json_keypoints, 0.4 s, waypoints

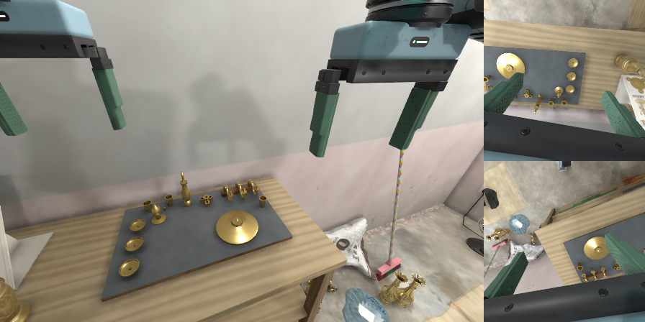R 379 -206 428, 0 0 -100, 0 100 0, 110. L 465 167 449, 0 0 -100, 0 100 0, 110. Base. Head -10 29. Camera 193 -16 521, 86 -16 -49, -18 -98 0
{"right": {"points": [378.8, -205.6, 548.0, 379.1, -270.6, 428.0, 379.1, -140.6, 428.0]}, "left": {"points": [464.9, 167.2, 569.0, 464.7, 232.1, 448.9, 464.8, 102.1, 449.1]}, "base": [0.0, 0.0, 0.000], "head": [-0.181, 0.507]}

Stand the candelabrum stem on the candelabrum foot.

{"right": {"points": [379.6, -206.5, 548.3, 379.7, -271.4, 428.3, 379.7, -141.4, 428.4]}, "left": {"points": [465.2, 166.6, 569.2, 465.1, 231.5, 449.2, 465.2, 101.5, 449.3]}, "base": [61.1, -62.0, -0.036]}
